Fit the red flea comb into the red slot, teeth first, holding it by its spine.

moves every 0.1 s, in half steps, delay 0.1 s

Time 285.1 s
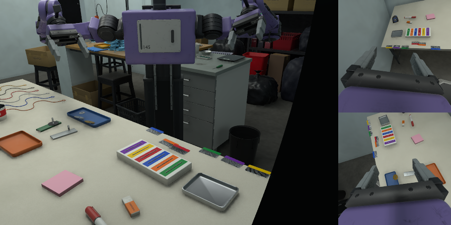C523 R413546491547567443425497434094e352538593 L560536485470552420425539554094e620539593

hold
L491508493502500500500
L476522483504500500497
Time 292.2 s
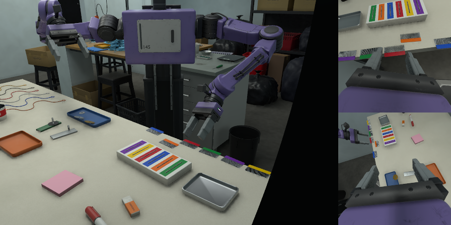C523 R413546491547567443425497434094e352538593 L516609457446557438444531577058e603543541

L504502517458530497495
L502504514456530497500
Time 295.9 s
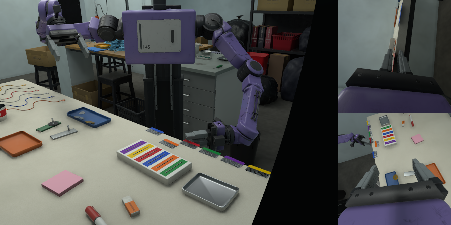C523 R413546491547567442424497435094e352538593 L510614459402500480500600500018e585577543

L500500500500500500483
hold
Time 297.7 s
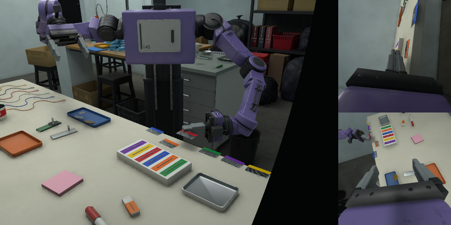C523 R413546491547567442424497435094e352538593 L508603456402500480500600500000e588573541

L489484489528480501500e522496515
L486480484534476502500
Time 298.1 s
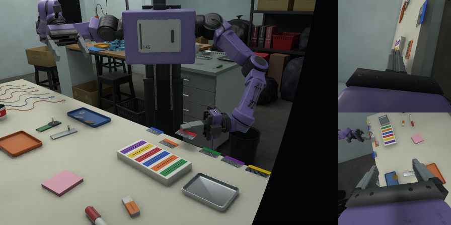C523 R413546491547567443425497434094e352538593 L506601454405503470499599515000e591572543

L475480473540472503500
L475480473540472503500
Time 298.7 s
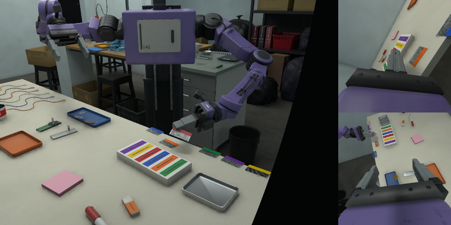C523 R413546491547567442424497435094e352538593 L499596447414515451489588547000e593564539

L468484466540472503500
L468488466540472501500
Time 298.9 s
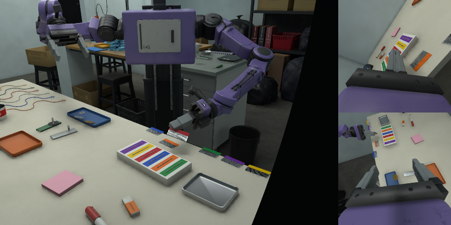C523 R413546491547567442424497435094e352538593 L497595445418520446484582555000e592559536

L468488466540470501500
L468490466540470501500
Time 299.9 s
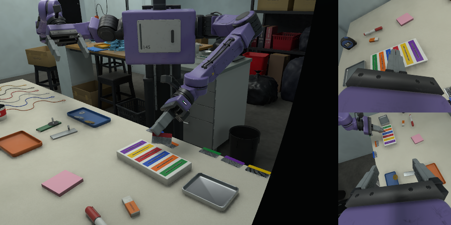C523 R413546490547567442424497435094e352538593 L484593431441553439454540579000e564520517

L477504471542470501500
L479502471540470501500
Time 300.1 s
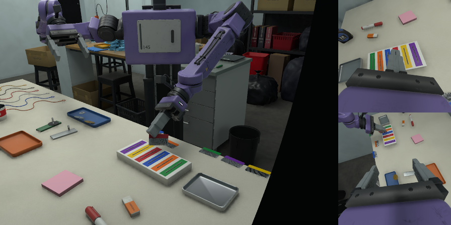C523 R413546490547567443424497435094e352538593 L481594429445560442448530580000e550513517

L481502474538470501500
L483504476538470501500
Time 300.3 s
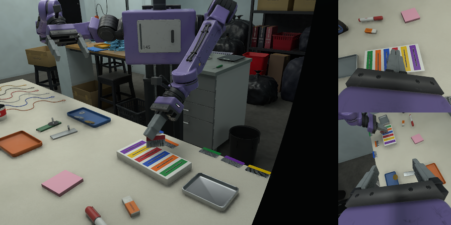C523 R413546490547567443424497435094e352538593 L480594426450566444441521578000e536510519

L482508480540472501500e397538520
L484512484538472501500e433554506
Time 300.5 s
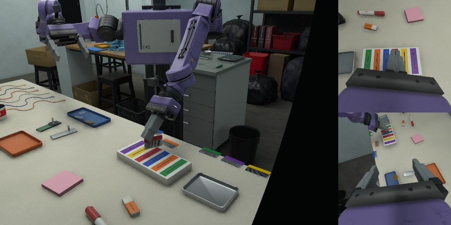C523 R413546491547567443424497435094e352538593 L478594424453572448435512575000e526512521

L485524488530478500500e470560496
L489532491
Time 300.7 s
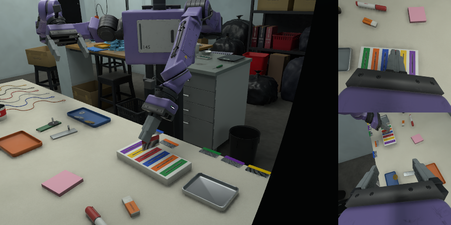C523 R413546491547567442424497435094e352538593 L477595423457577453430504571000e522517521

L495528493
L499516496502496500500
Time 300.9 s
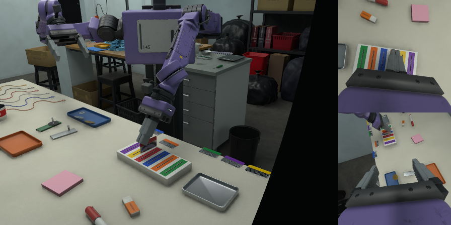C523 R413546491547567442424497435094e352538593 L476598422459579455427501569000e522521520

hold
hold
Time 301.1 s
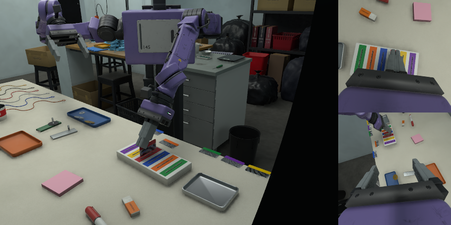C523 R413546490547567443424497435094e352538593 L476599422459579455427500568000e522522520

hold
L502502500
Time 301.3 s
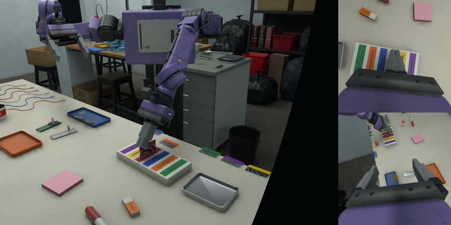C523 R413546491547567442424497435094e352538593 L476599422459579455426500568000e522522520

L502504500
L502504500
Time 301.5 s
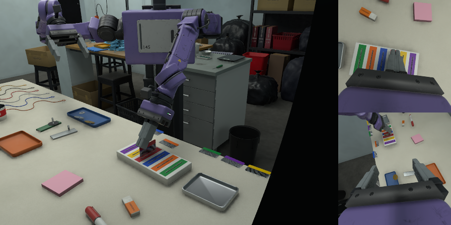C523 R413546490547567442424497435094e352538593 L476599422459579455426500568000e522522520

L502506502
L500508500
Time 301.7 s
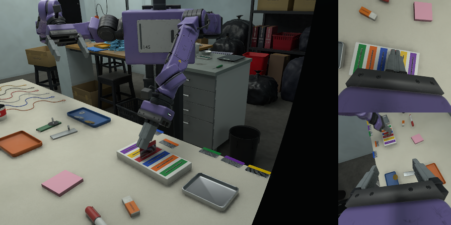C523 R413546490547567442424497435094e352538593 L476600422459579455426500568000e522522520

L500512500
L500516500
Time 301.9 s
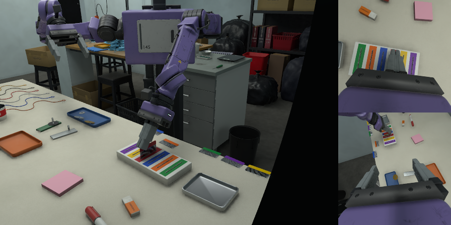C523 R413546491547567442424497435094e352538593 L476601422459579455426500568000e522523520

L500518500
L500518500
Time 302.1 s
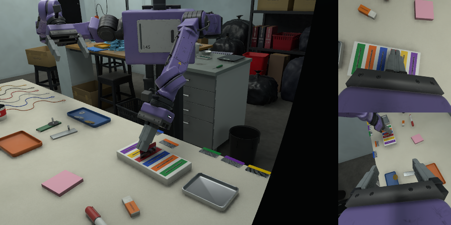C523 R413546490547567443424497435094e352538593 L476602422459579455426500568000e522524520

L502516500
L502514500
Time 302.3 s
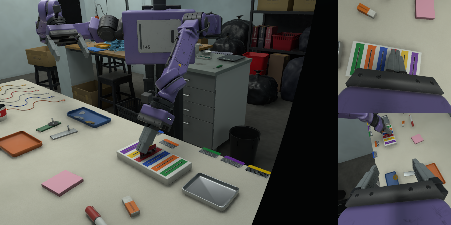C523 R413546490547567443424497434094e352538593 L476603422459579455426500568000e522525519

L502510500
hold
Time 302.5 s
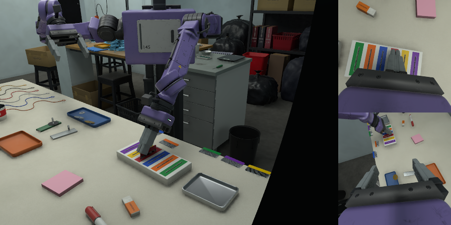C523 R413546491547567442424497435094e352538593 L476604422459579455426500568000e522525519

hold
hold
L500506500502500500522
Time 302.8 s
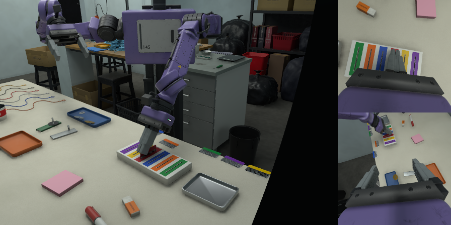C523 R413546491547567442424497435094e352538593 L476604422459579455426501568000e522525519

hold
L500506500
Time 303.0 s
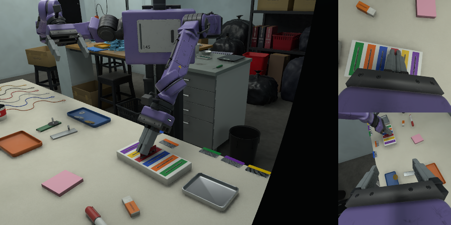C523 R413546491547567442424497435094e352538593 L476605422459580455426500568022e522526519

hold
L502488502500500500506
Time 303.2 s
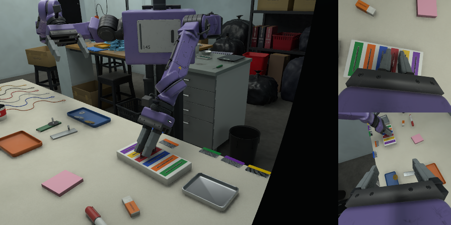C523 R413546490547567443425497434094e352538593 L476605422459580456426500568022e522526519

L503468504
L511442509500500500510
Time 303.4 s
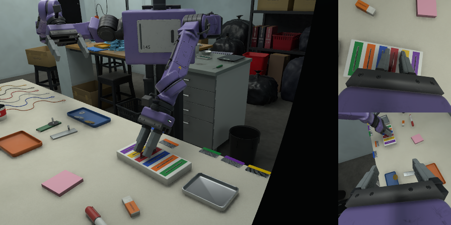C523 R413546490547567443425497434094e352538593 L476603422459580456426500568028e522525519

L518420520
L528406532
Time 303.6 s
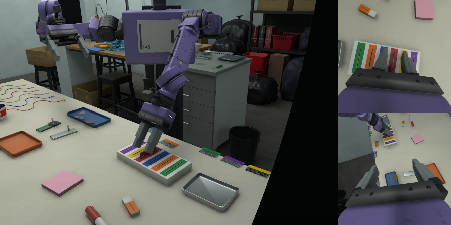C523 R413546490547567443425497434094e352538593 L477598423459580455426500567038e523518520

L533402540500500500500
L535412541
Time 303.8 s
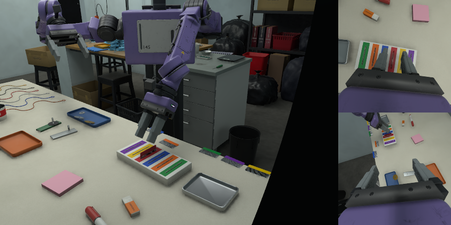C523 R413546490547567443425497434094e352538593 L480590426459579455426500567038e524508523

L530430536
L521454527
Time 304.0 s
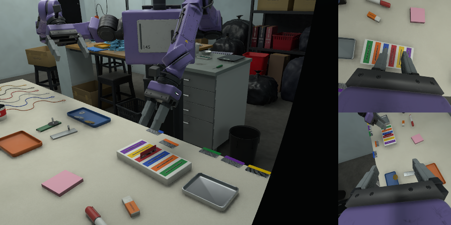C523 R413546491547567442425497434094e352538593 L482583429459579455426500567038e526501525

L512476514
L505490507
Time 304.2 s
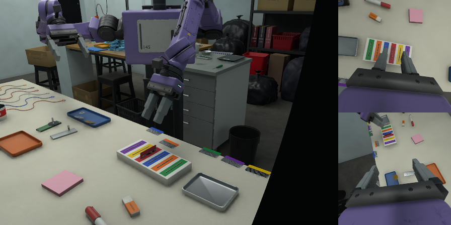C523 R413546491547567443425497434094e352538593 L484580431459579455426500567038e527497527

hold
hold
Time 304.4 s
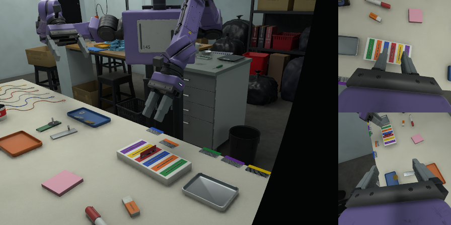C523 R413546490547567443424497434094e352538593 L484580431459580455426500567038e527497527

hold
hold
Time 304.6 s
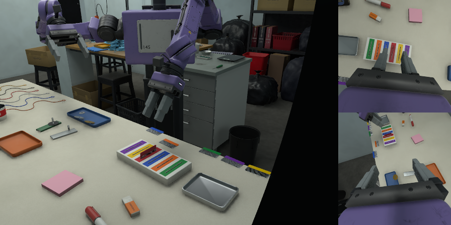C523 R413546490547567443424497435094e352538593 L484580431459580455426500567038e527497527

hold
hold
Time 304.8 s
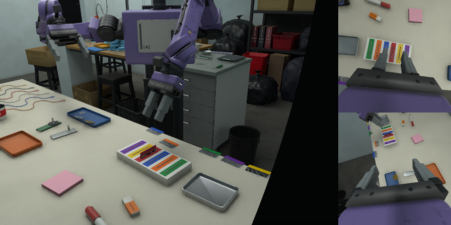C523 R413546491547567442424497435094e352538593 L484580431459580455426500567038e527497527

hold
hold
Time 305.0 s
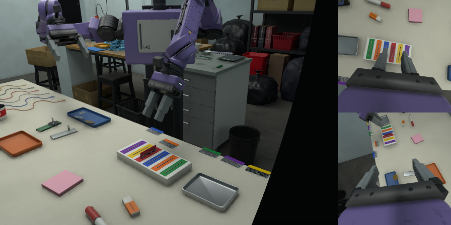C523 R413546490547567443424497435094e352538593 L484580431459580455426500567038e527497527

hold
hold
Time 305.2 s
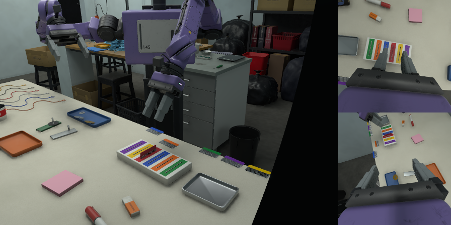C523 R413546490547567443424497434094e352538593 L484580431459580455426500567038e527497527

done
